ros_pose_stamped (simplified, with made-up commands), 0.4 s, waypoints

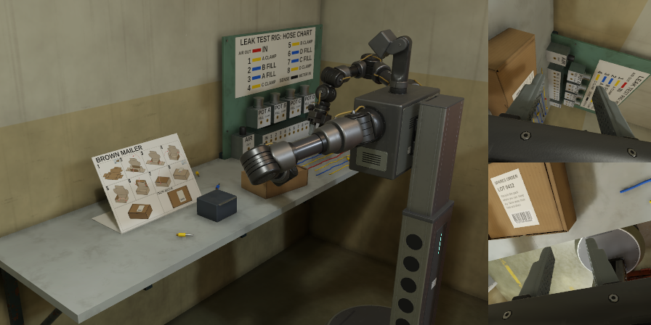R 480 -147 1006, 6 30 -95, -19 -93 -30, 40. L 478 232 1032, 84 -51 -21, 18 -10 98, 60. Base. Camera -715 1820 1721, 59 -73 -34, -77 -63 1
right_pose: {position: {x: 0.4800, y: -0.1467, z: 1.0063}, orientation: {x: -0.983, y: 0.098, z: -0.015, w: 0.153}}
right_gripper: {position: 0.0400}
left_pose: {position: {x: 0.4783, y: 0.2323, z: 1.0318}, orientation: {x: 0.676, y: 0.382, z: 0.308, w: 0.550}}
left_gripper: {position: 0.0601}
base: {forward: 0.0000, left: 0.0000, turn_left: 0.000}

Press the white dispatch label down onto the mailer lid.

right_pose: {position: {x: 0.4810, y: -0.1467, z: 1.0061}, orientation: {x: -0.983, y: 0.099, z: -0.015, w: 0.154}}
left_pose: {position: {x: 0.4798, y: 0.2316, z: 1.0309}, orientation: {x: 0.677, y: 0.381, z: 0.308, w: 0.550}}
base: {forward: -0.0001, left: 0.0000, turn_left: 0.000}
